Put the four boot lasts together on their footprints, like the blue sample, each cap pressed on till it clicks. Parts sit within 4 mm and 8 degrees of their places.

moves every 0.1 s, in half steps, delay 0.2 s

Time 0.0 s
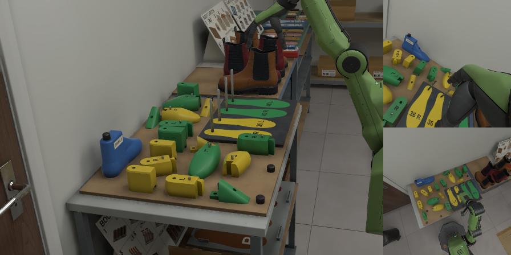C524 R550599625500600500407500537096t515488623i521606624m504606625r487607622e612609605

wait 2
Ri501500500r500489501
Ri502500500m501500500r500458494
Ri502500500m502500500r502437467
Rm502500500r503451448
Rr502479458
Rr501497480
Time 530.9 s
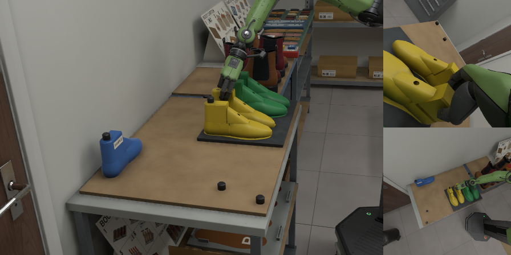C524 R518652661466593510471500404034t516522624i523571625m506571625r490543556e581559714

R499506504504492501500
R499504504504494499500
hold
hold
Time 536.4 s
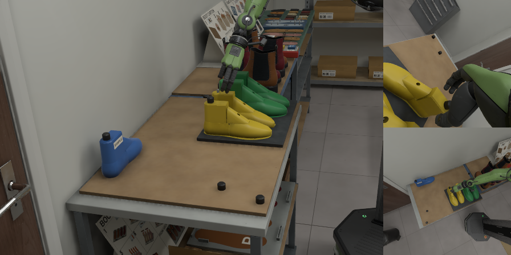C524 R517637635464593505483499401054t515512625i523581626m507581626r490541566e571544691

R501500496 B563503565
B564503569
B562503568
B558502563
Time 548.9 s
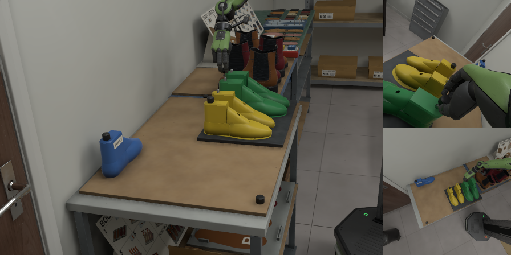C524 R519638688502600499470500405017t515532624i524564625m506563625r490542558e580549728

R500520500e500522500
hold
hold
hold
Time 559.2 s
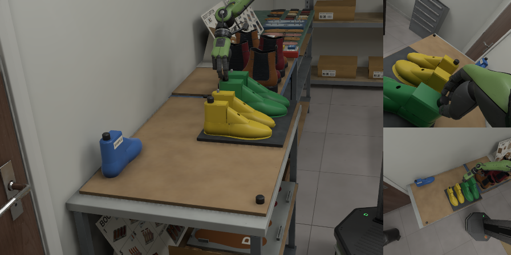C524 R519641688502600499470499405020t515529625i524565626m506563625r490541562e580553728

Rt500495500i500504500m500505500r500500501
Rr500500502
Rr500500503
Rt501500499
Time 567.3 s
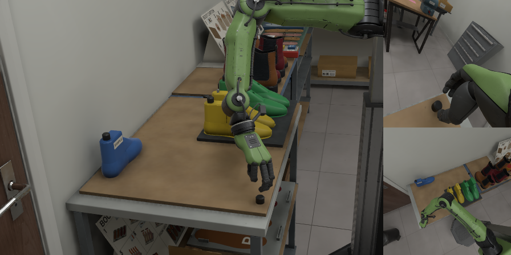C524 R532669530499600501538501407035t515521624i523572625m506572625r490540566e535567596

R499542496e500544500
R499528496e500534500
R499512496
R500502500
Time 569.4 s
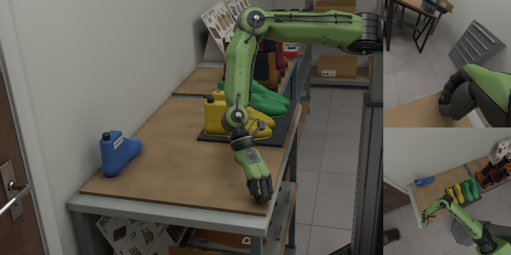C524 R532678529500600500538500408017t516532624i524564625m506564625r490541559e535576596

R500470500e500470500
R500458500e500462500
R502450502e500456500
R502444502e500452500
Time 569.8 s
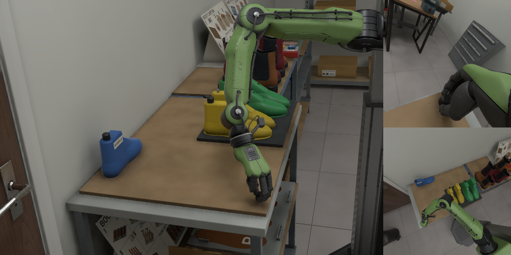C524 R532674529500600500538500408018t515531624i523564625m506564625r490542558e535571596

R500446502e500454500
R500448502e500454500
R503450504e500454500
R503450504e500454500
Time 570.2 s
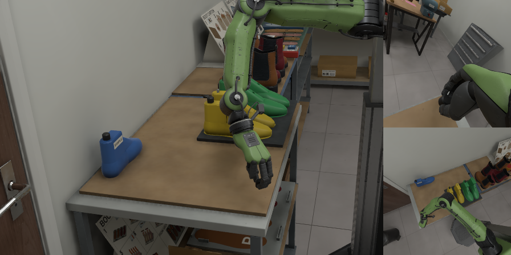C524 R532663529501600500539499408018t515531624i523564625m506564625r490542558e536561596

R501450504e500454500
R501448504e500454500
R503450504e500454500
R503450504e500454500
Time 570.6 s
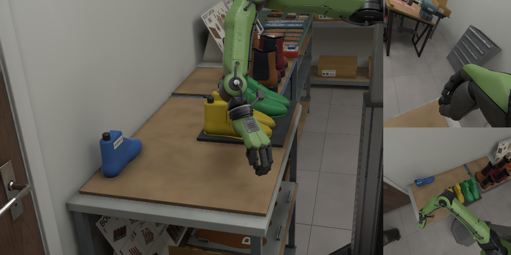C524 R532653529501600500539499408018t515531624i523564625m506564625r490542558e536551596

R503450504e500454500
R501450504e500454500
R501450504e500454500
R501454504e500454500
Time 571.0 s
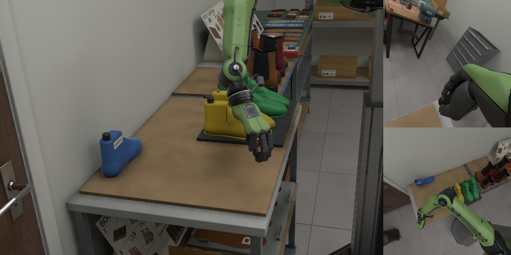C524 R532643529501600500539499408018t515531624i523564625m506564625r490542558e535541596

R503460504e500456500
R502472502e500468500
R502486500e500484500
hold
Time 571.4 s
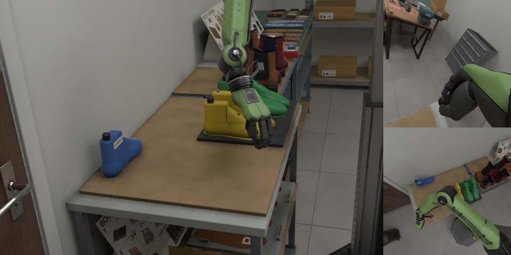C524 R532634529500600500538500408018t515531624i523564625m506564625r490542558e535532596

hold
hold
B500500496
B500500487
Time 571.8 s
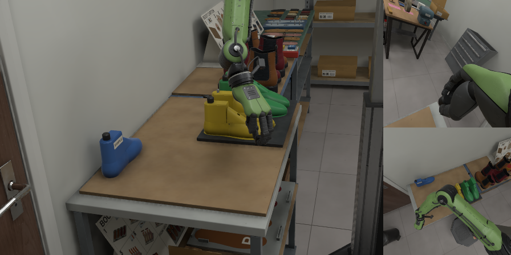C524 R532633529500600500538500408018t515531624i523564625m506564625r490542558e535531596

B500500475
R498500502 B500500462
R497500505 B500500451
B500500442
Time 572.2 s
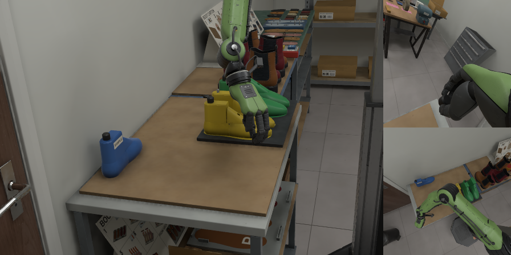C524 R528633535500600500534500406018t515531624i523564625m506564625r490542558e535531604

B500500435
R500500500 B500500428
B500500423
B500500420
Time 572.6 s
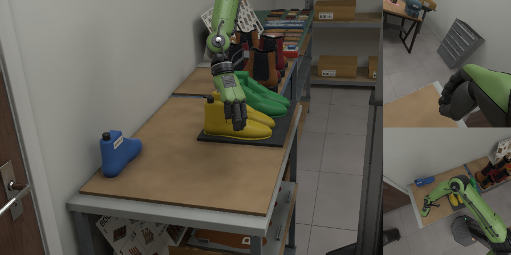C524 R517633561500600500517500401018t515531624i523564625m506564625r490542558e536532629

R500500502 B500500419
B500500419
B500500422
B500500427
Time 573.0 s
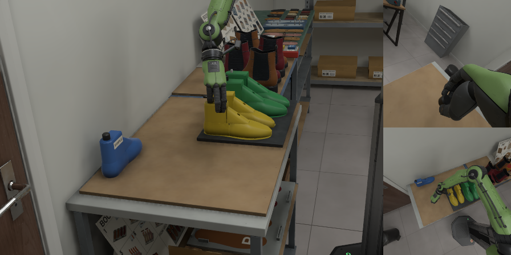C524 R509633597500600500494500400018t515531624i523564625m506564625r490542558e543532658

B500500434
B500500442
R499498496 B500500452
B500500462
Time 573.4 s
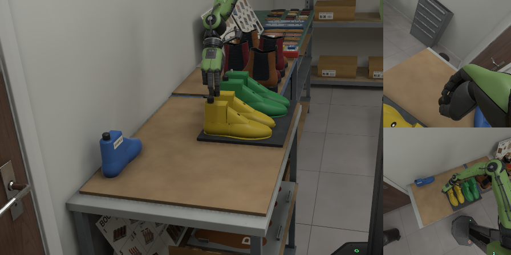C524 R509633629500600500473500404018t515531624i523564625m506564625r490542558e555532682

B500500474
R501500496 B500500486
hold
hold
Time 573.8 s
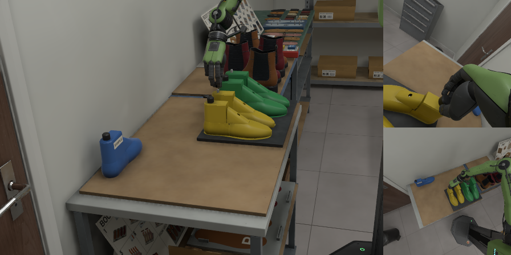C524 R511633645500600500464500407018t515531624i523564625m506564625r490542558e561532690

hold
Rt499506498i500498499r500501499
hold
hold
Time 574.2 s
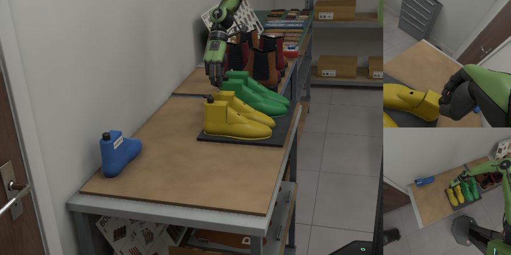C524 R511633645500600500463500407018t515531624i523564625m506564625r490542558e561532690

R496506523500498500500
R493510550498494500500
R494516573498492500500
R497516580500492500500
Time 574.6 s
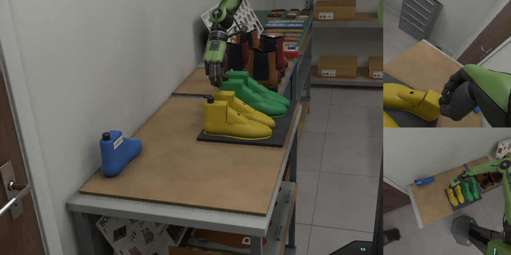C524 R511634648500600500464500407017t514531623i524564625m506564625r490543557e562533692

R500512565500494500500
R502508542500496500500
R501502518
hold
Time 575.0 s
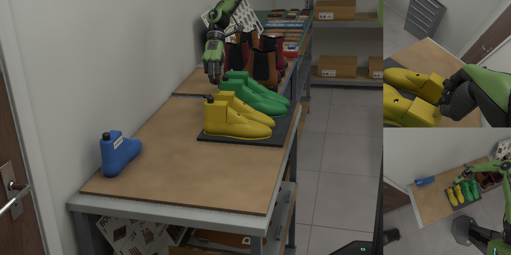C524 R510637662500600498469499405017t514531623i524564625m506564625r490543557e565538696

R500500500t501505499m500496499
hold
hold
hold
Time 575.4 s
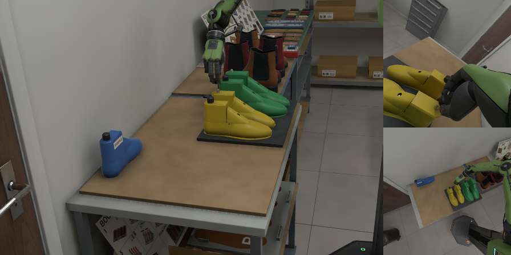C524 R511637664500600499470499405017t515531624i524564625m506564625r490543557e565538696

R502506500501500504500
R502512502503498507500
R502510502
R500504502500500502500
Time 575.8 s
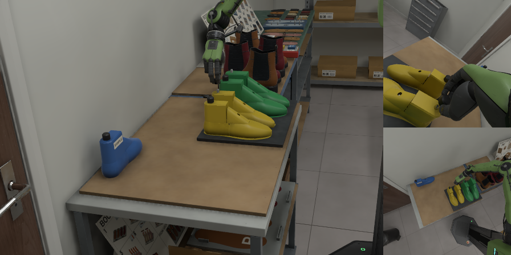C524 R511638664498600499470499405018t515531624i524564625m506563625r490543557e565539697

R500500500
hold
hold
hold
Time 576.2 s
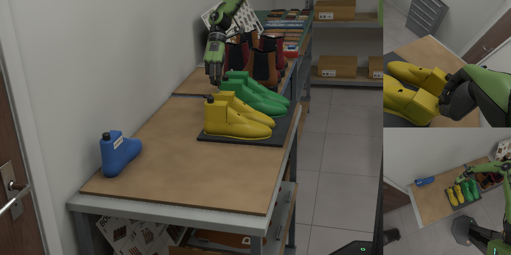C524 R511639664497600500470499405018t515531624i524564625m506563625r490543557e565539697

R500504500
R500518500e500518500
R500532500e500532500
R500536498e500536500
R500526498e500526500
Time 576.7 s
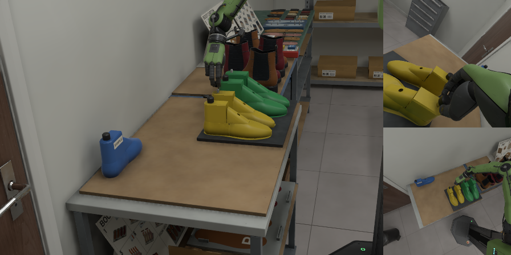C524 R511642664497600500470499405018t515531624i524564625m506563625r490543557e565543697

hold
R500500500
hold
R500502500
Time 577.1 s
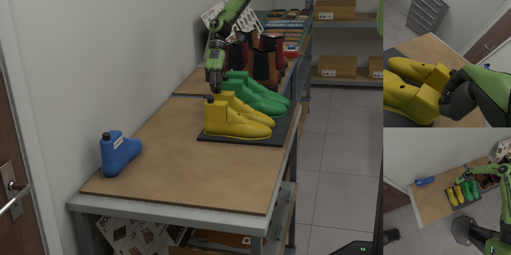C524 R511646664497600500470499405017t515531624i524564625m506563625r490543557e565546697

hold
Rt500504499i500499500m500498499
Rt500501500i500499500m500499500
Rt500499500i500501500m500501500
Rt500497500i500503500m500503500
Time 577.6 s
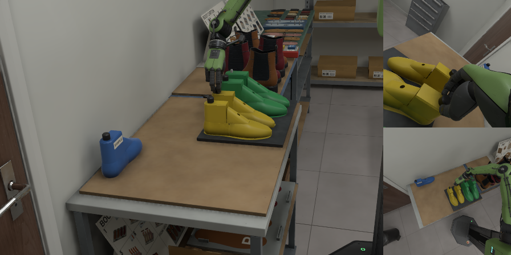C524 R511646664497600500470499405019t515530624i524564625m506564625r490543557e565546697

Rt500496500i500504500m500504500
hold
Rt500497500m500503500r500499504
Rr500498506
Ri500501500r500498506
